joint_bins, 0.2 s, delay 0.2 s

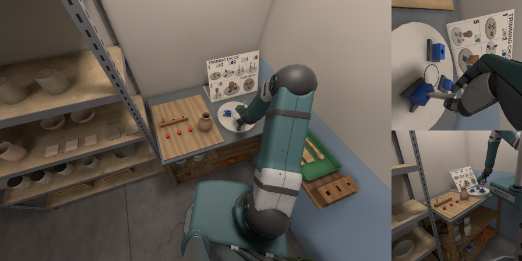R joints 1 47 114 -32 -48, 640 -25 116, 35 -46 -82, 81 58 2, 8, tips 15 30 124, 15 62 126, 7 45 63. Torso joints 732. Camera 9 184 869, 52 9 -85, 17 -99 0

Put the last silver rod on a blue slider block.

113 116 137 128 126 57 128 128 128 128 128 128 128 128 131 128
